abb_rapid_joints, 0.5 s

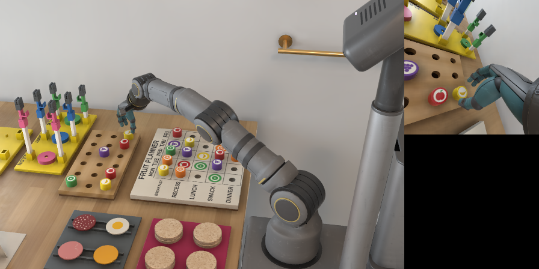R joints 26 57 -25 47 21 42 1, 585 -385 64, 0 0 -100, 72 -70 0, 41, tips 13 13 104, 20 66 105, 5 66 105. Torso joints 506. Base. Camera 119 970 984, 14 -82 -56, -99 -16 -1
MoveAbsJ [25.6,57.4,-24.5,47.3,20.7,41.5,0.6], vmax, fine, tool0;
g_MoveTo 40.8;
Set_thumb [12.7,12.5,104.3];
Set_index [20.2,66.3,105.4];
Set_middle [4.9,65.7,104.8];
Set_torso [506.0];
Set_base [0.0,0.0,0.0];

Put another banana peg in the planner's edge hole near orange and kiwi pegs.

MoveAbsJ [25.4,57.9,-24.0,49.7,20.9,38.7,0.1], vmax, fine, tool0;
g_MoveTo 35.9;
Set_thumb [12.7,14.8,104.2];
Set_index [20.2,65.2,105.4];
Set_middle [5.9,65.7,104.8];
Set_base [0.0,0.1,0.0];
